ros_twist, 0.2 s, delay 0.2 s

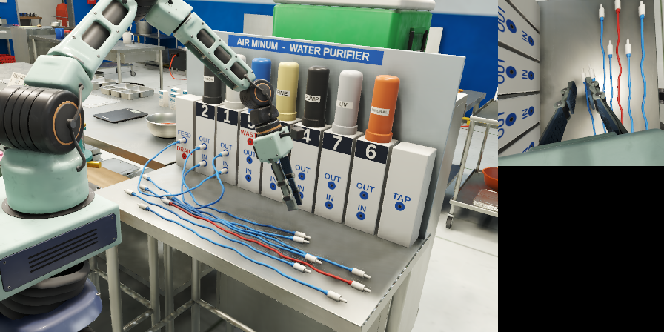R 548 -200 98, 9 -41 -91, -98 -21 0, 22. Base. Camera -316 -682 563, 76 55 -36, 60 -80 5

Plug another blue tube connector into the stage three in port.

twist: {linear: {x: 0.002, y: -0.006, z: -0.036}, angular: {x: -0.01, y: -0.03, z: -0.01}}
gripper: {position: 0.022}
cmd_vel: {linear: {x: 0.000, y: 0.000}, angular: {z: 0.00}}
